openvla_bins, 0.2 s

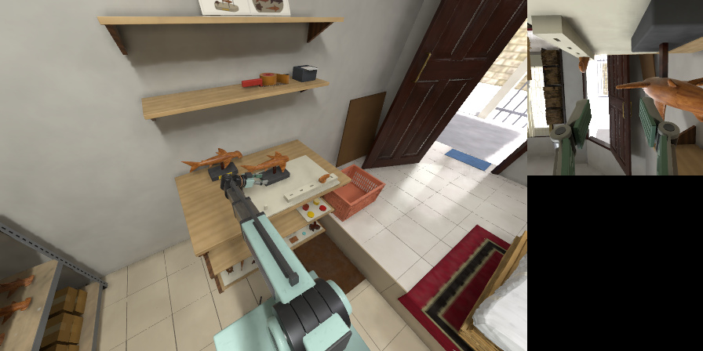R -6 21 1051, 80 -7 59, -52 -56 64, 53. Base. Camera 877, 0 -74 -67

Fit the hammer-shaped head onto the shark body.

167 126 130 122 120 136 141 128 128 128
